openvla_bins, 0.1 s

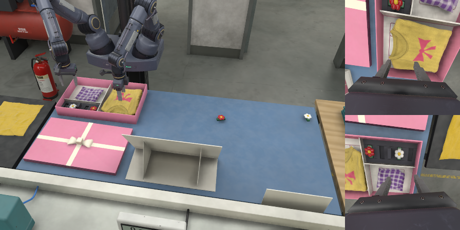R -576 -177 1727, 0 73 69, -100 0 0, 63. L -279 -114 1699, 0 73 69, 11 -68 72, 63. Base. Camera 1213, 0 -73 -69

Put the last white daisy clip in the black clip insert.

138 131 128 128 126 127 147 144 128 128 128 126 126 147 128 128 128
